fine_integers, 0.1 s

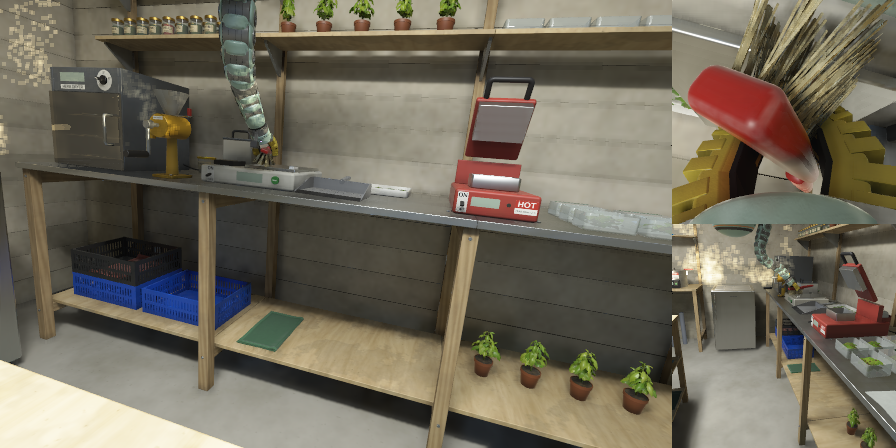R 518 51 991, 64 -2 -77, -30 92 -27, 33. Camera -649 -575 1008, 94 27 -20, 29 -95 8
51755,5079,99132,-4965,24126,-2076,3273

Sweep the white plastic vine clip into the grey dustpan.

51754,5079,98832,-4946,24109,-2074,0
